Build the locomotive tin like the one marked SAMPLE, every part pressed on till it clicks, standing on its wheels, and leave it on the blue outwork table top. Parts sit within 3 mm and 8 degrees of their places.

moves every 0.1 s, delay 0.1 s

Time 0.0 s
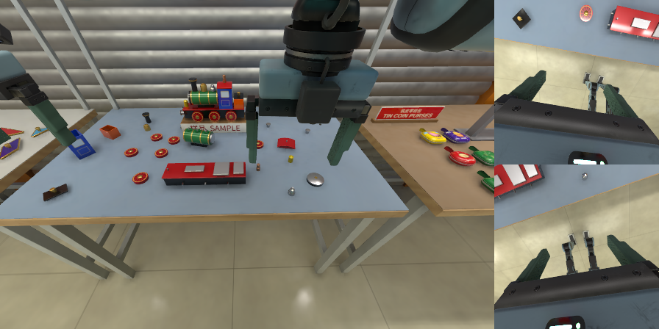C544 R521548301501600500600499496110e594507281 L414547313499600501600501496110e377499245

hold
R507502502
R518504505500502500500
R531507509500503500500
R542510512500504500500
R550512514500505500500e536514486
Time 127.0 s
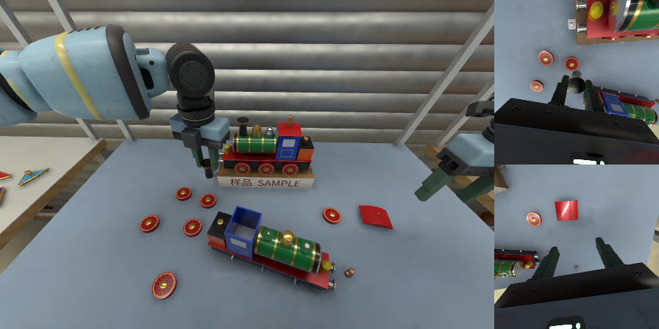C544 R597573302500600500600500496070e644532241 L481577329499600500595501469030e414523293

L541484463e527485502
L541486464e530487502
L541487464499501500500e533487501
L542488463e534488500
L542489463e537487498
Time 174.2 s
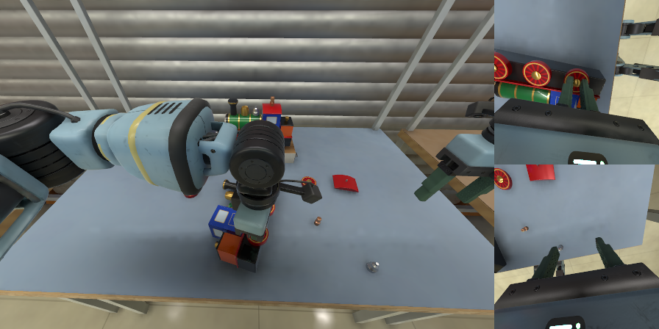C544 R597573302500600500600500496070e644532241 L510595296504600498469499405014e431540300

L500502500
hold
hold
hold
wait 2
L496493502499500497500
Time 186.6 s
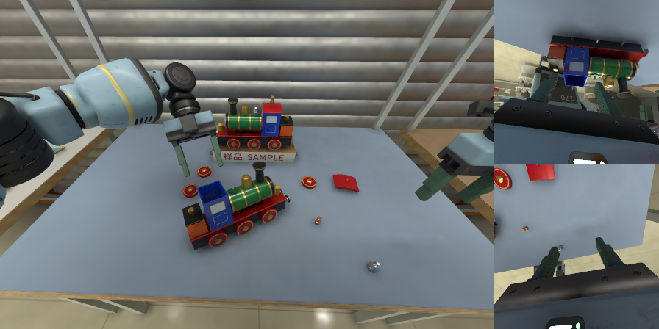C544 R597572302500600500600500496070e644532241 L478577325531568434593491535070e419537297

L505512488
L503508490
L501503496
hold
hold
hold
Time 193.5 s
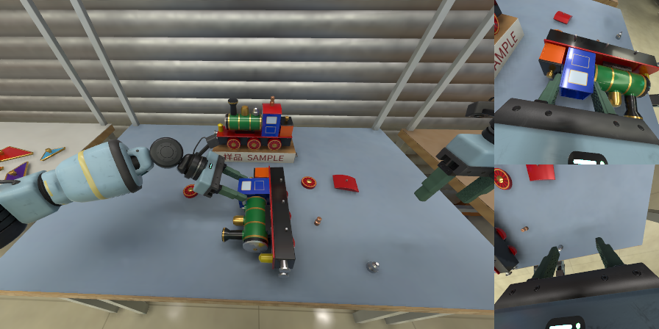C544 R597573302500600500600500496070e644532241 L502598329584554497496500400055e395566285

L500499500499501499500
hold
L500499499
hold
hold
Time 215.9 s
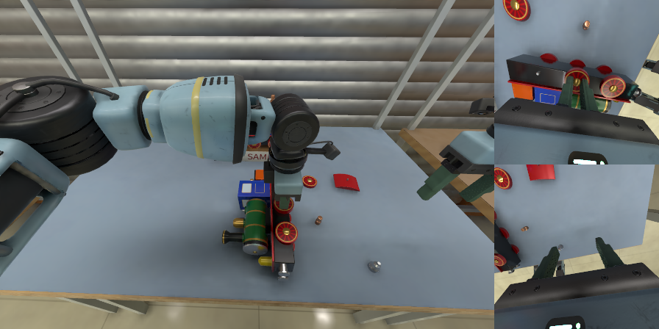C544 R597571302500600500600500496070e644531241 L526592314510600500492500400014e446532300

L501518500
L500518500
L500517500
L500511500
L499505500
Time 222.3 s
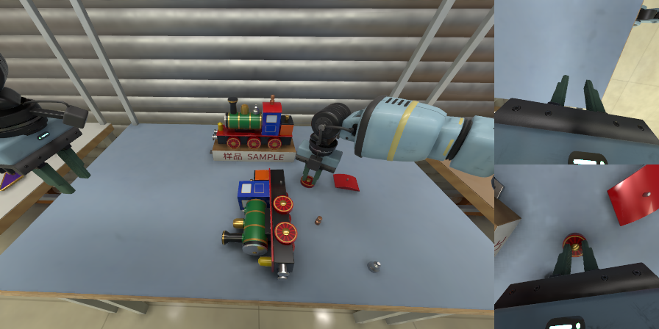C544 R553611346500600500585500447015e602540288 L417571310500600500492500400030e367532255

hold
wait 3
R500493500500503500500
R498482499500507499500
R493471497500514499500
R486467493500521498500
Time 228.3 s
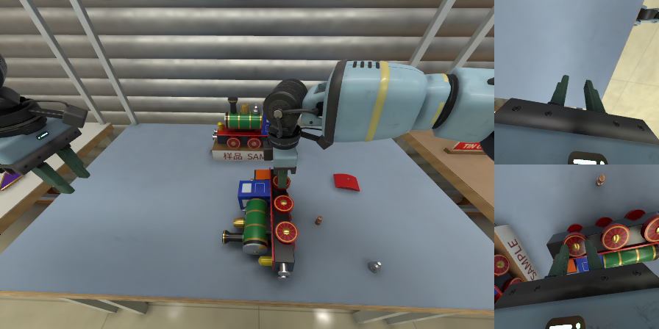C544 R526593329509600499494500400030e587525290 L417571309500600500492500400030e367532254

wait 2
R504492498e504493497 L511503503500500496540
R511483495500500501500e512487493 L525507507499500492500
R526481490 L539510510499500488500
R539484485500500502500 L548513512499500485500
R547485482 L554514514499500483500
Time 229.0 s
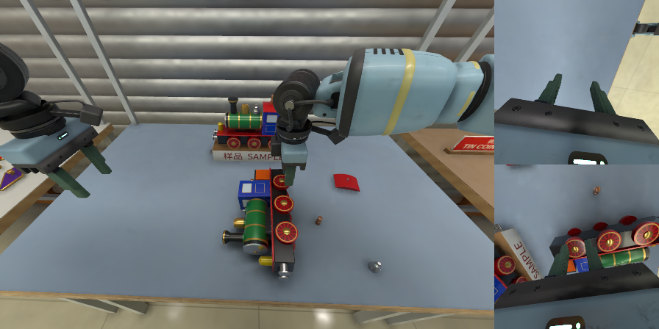C544 R532587327509600499494500400030e593521288 L427574312511599499492500400062e369533259

R549486480500500502500 L556515514499500482500e515506523
R549487480500500502500 L556515514498500481500e515507522
R550487480500500502500 L556515514498500481500e516511522
R550489481 L555515514499499482500e516515521
R550489481499500501500 L555514514499499482500e519517522
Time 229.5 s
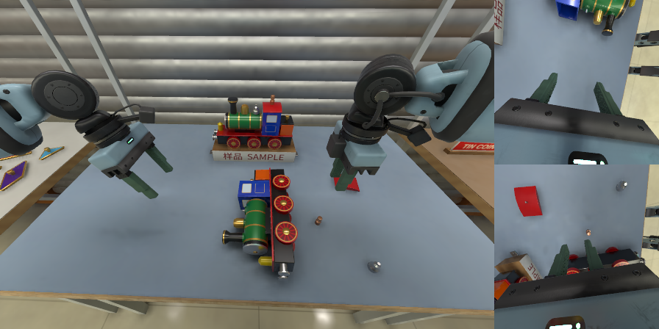C544 R558580317504600500494500400030e619520272 L457581320543590496492499400070e377537271

R550488480499500502500 L556514514499500481500e520520522
R550490480499500502500e533511458 L555514514499500481500e521523520
R548491481500500502500e529516461 L551516511499500482500e522526519
R543489484e523516466 L546513509500500484500
R534494486e516515474 L534515505500499491500
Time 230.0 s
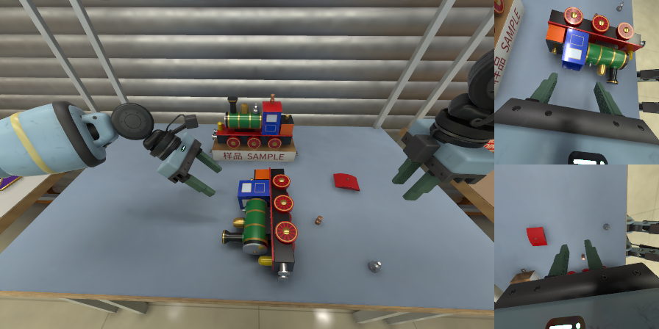C544 R586573307500600500494500400030e638525250 L486589328570571494492499400070e388548282

R524496491499500500500e510510482 L521514501
R512497496e505505491 L510509499500500499500
R503498499e501500498
R500500500500500500500
hold
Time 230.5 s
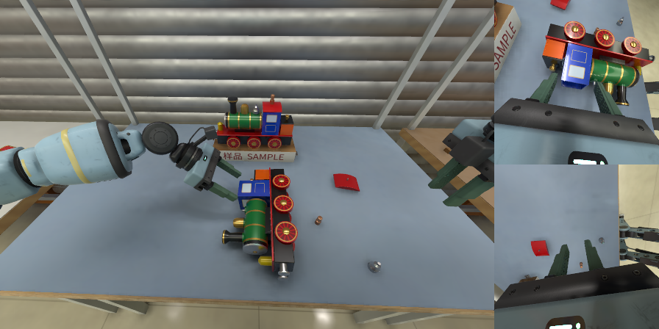C544 R597571302500600500494500400030e643530241 L497595329576565494492500400070e394554286

hold
hold
hold
L505506500500499500500
L510512499
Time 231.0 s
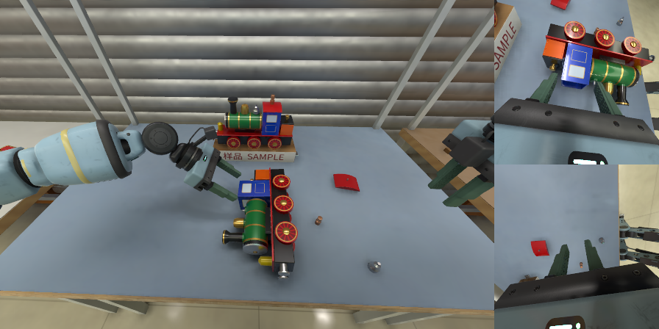C544 R597571302500600500494500400030e643530241 L497595329576565494492500400070e394554286

L513513499
L512510499
L507506499
hold
L500500500
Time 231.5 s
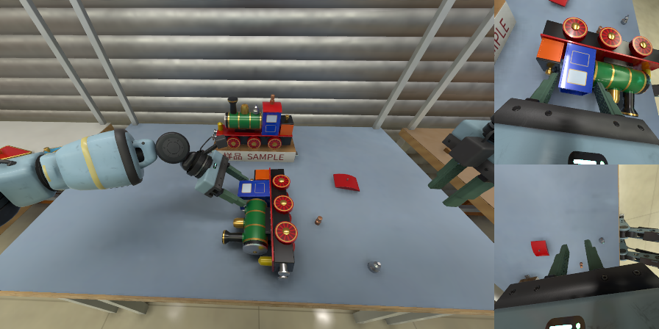C544 R597571302500600500494500400030e643530241 L502600328576565495493500400070e398556288

hold
L500500500500500499460
L500500500500500499460
L500500500500500500460
L500500500500500500490
L500500500500500500490
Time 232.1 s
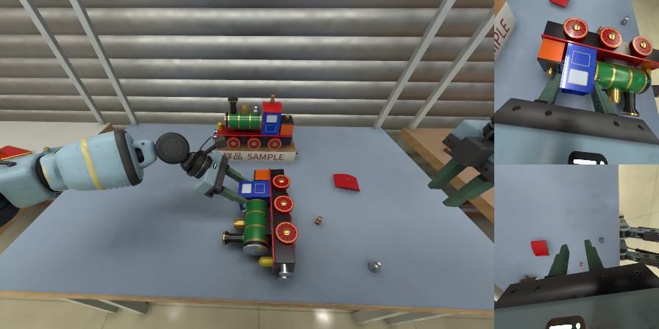C544 R597571302500600500494500400030e643530241 L502600328576565495493500400055e398557288

L500500500500500500490
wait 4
L500490502500502503500
L501480505501504506500
L503475509502508510500
L503477512502511513500e530473517
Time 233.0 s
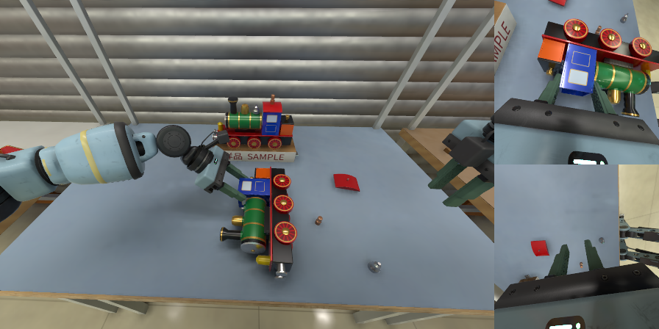C544 R597571302500600500494500400030e643530241 L502596329572569493490500401055e400553290

L504478513502512515500e536471517
L505481512503512515500e537474514
L505484511505513515500
L506485510506513515500
L506485509506512515500
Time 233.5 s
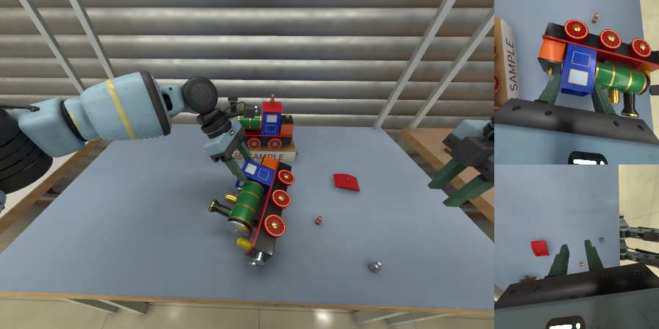C544 R597571302500600500494500400030e643530241 L504586336546587484466500406055e419539297

L507487508506512515500
L507488506507513514500
L507489505508513513500
L506490504509513513500
L507491503510513513500e527484496
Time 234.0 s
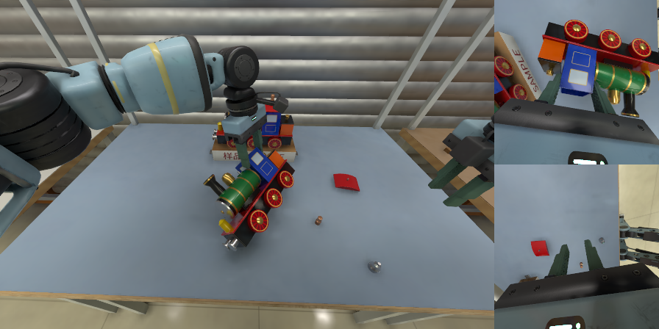C544 R597571302500600500494500400030e643530241 L508579340515598490444500417055e438529299

L507492501510512512500e523483495
L506492500510512512500e519485494
L505493499511513512500e516486494
L505495498512513511500
L504495496512513510500
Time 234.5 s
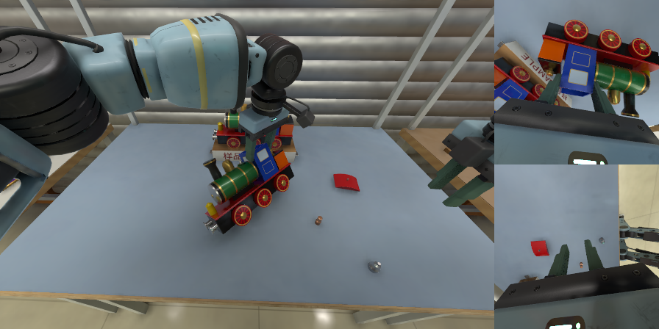C544 R597571302500600500494500400030e643530241 L511576340491599510425500433055e450520296

L503497495512513510500
L502498495512513509500
L501499494513513509500
L500500494514512508500
L499502493514512508500e500485493
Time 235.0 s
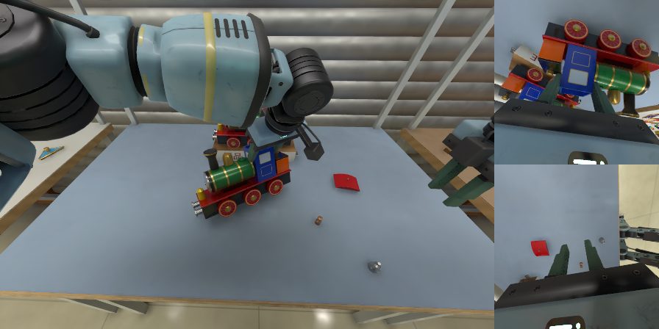C544 R597571302500600500494500400030e643530241 L513575338480590539411500454055e452514294

L497504493514513507500
L496506492514513506500
L496507493512510505500
L497507495509507504500
L499504497505504502500
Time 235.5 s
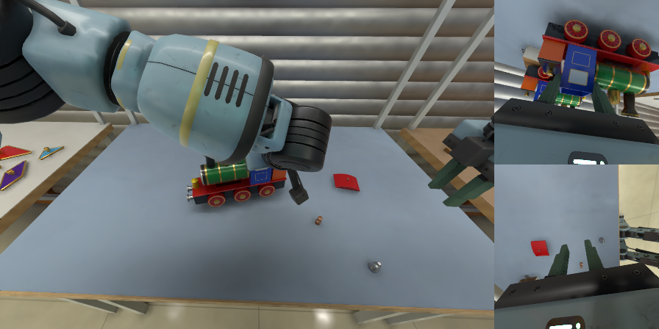C544 R597571302500600500494500400030e643530241 L512578335484573566403500476055e451508291

hold
hold
hold
L500499499501500501500
hold
hold
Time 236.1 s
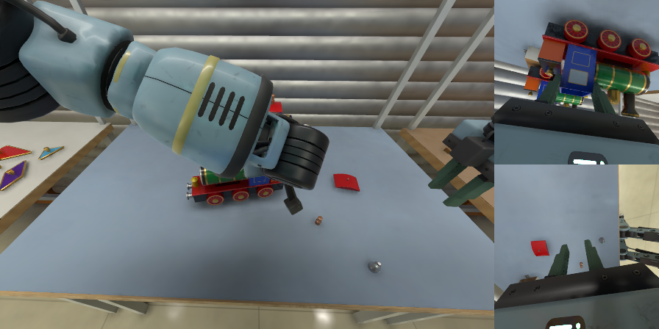C544 R597571302500600500494500400030e643530241 L512579334485570570402500479055e451508291

hold
L500505499499500501500
L501510498497501501500
L501509498
L500504500
hold
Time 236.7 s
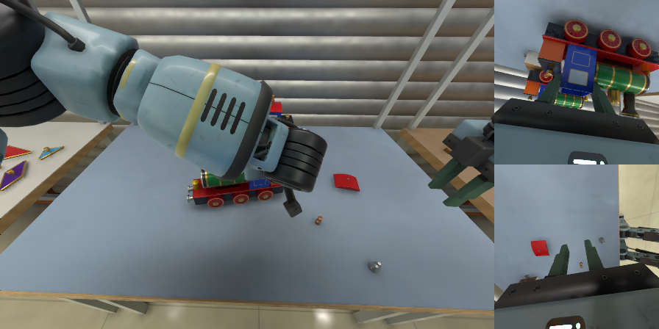C544 R597571302500600500494500400030e643530241 L512582334485572568402499480055e451510292

hold
hold
L500504500499500500515
L500503500
hold
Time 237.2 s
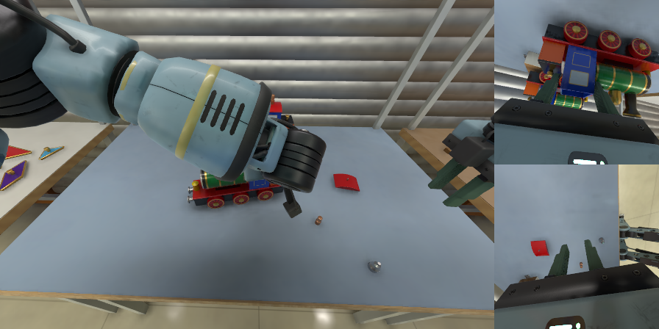C544 R597571302500600500494500400030e643530241 L512582334486572568402499480069e451510292

hold
hold
L500499500
hold
hold
hold
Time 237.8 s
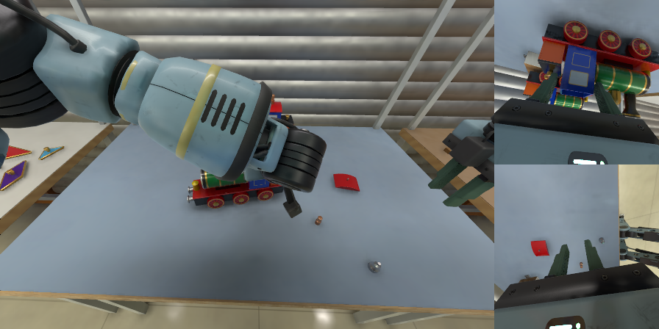C544 R597571302500600500494500400030e643530241 L512582334486572568402499480070e451510292

R497505510500501500540 L502492492
R494511521500502500540 L501484485
R491517531500504500537 L488480482496500500500
R488522539500505500500 L473481483492500499500e461494500
R486525544500505499500 L458485485489500498500e445501501
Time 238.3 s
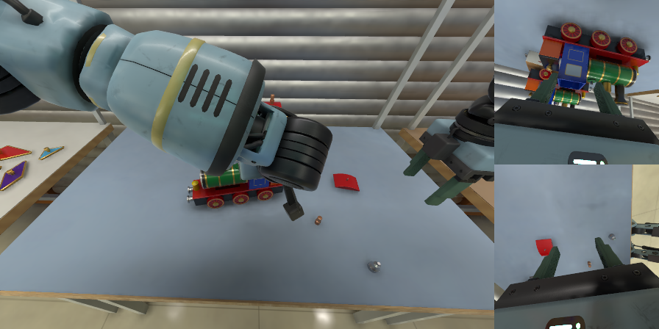C544 R593577313499600499490499401074e640529248 L509575327486575565402499480070e447506291

R485525546500504499500 L448492487488500497500e438501495
R486527546501504500500e473503537 L445495488487500497500e434509493
R487528545501505500500e472505535 L445496489487500498500e434518491
R488528541501505500500 L444498490487499498500e438517485
R489529536501504500500 L444499490487499498500e441513478
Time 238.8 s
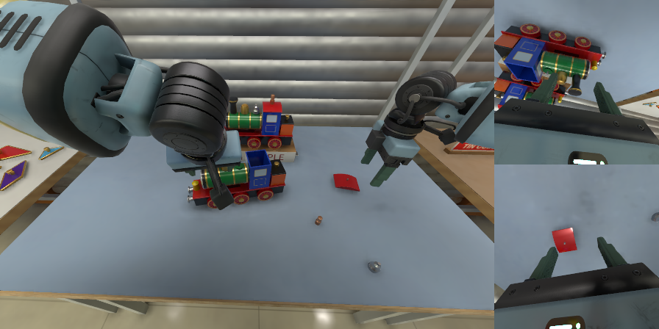C544 R586591337499600499481499402076e626530268 L481571320490588547402499481070e415510288

R494526522501503499500 L445498490488500498500e445512473
R498522508 L445499490488500498500e449514470
R500512502 L445499490487499498500e453516468
R500504500 L444499491487499498500e458518467
L444500492488500498500e464518467
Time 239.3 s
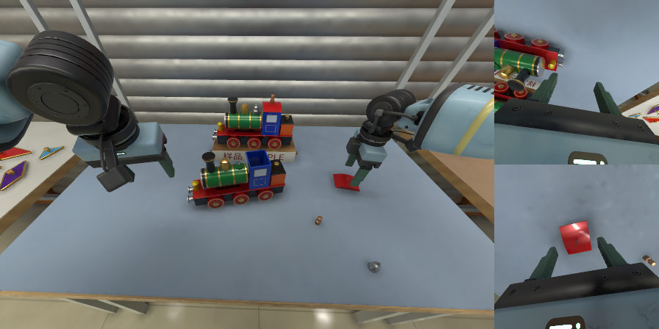C544 R583602345500600500477500403076e618535277 L450571315495597525402500480070e385518273

L446500492488500498500e469517468
L448500492488500498500e476514471
L452500492489500498500
L462500494492500499500
L473500496494500500500
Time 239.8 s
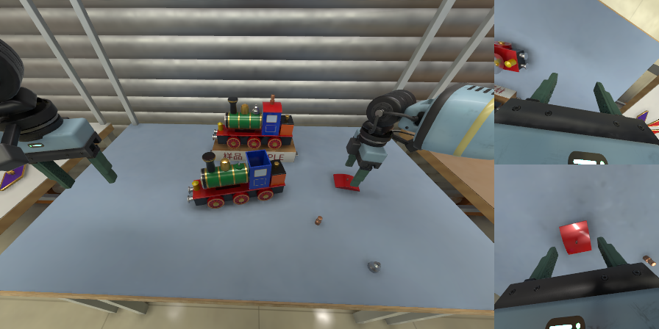C544 R583602345500600500477500403076e619536277 L422571310500600504402500481070e369527256

L487500498
L496500500499499500500
hold
L500500500500500500500
L501500500
hold
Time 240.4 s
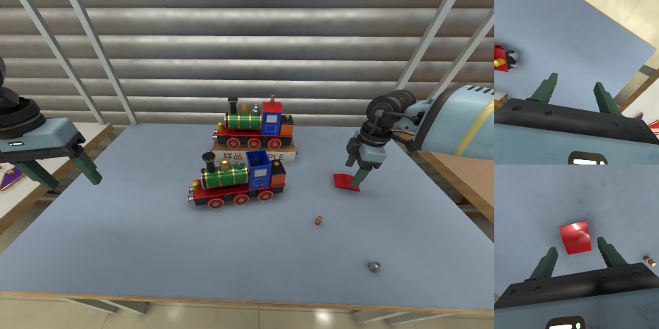C544 R583602345500600500477500403076e619536277 L417571309500600500402500480070e367529253

hold
hold
R500509500
R500518500500499500500
R500521500
R500517500
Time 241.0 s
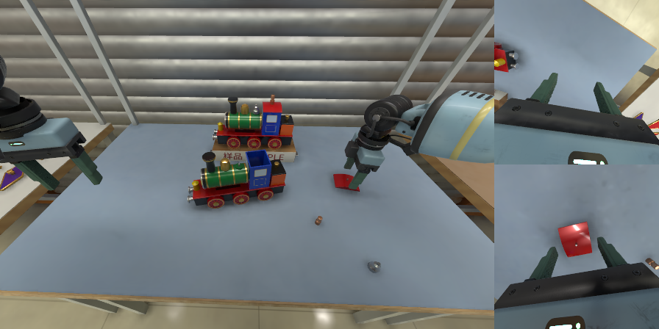C544 R583606345500600500478500402076e619538277 L417571310500600500402500480070e367529253

R500511500
hold
R500500500
hold
R500500500500500500460
R500500500500500500460
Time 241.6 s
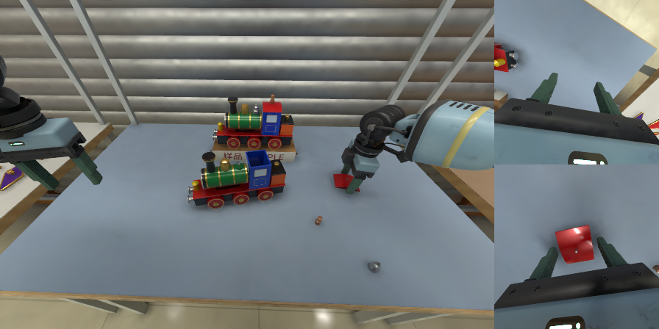C544 R583611345500600500478500402076e618540278 L417571310500600500402500480070e367529253

R500500500500500500460
R500500500500500500460
R500500500500500500490
R500500500500500500490
R500500500500500500490
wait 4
R497489500500496500500
R492478499500491500500
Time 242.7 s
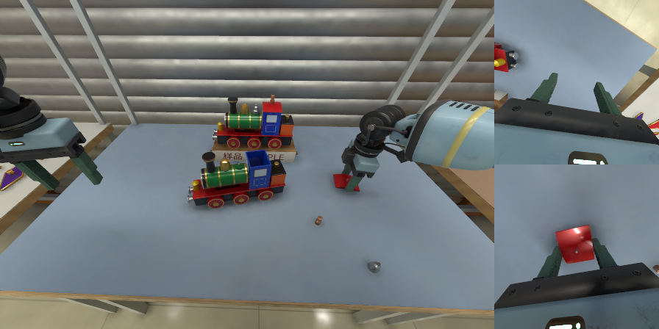C544 R583611345500600500478500402056e618540278 L417571310500600500402500480070e367529253

R480471498500482500500
R469469497499474500500
R463468497499470500500
R461469496500469500500
R460470496500469500500
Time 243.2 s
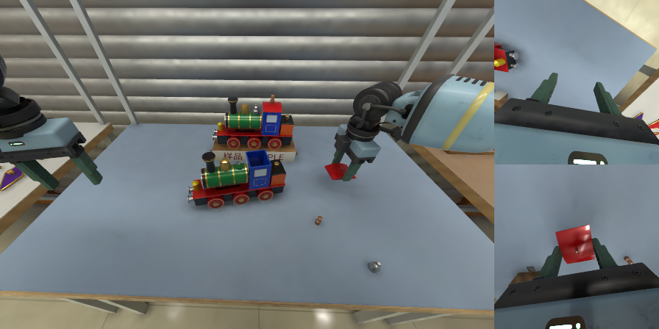C544 R571596344500600499516499401056e614534280 L417571310500600500402500480070e367529253

R460470496500469500500e479483509
R459471496500469501500
R459472496500469501500
R458472496500469500500
R458474496500469500500
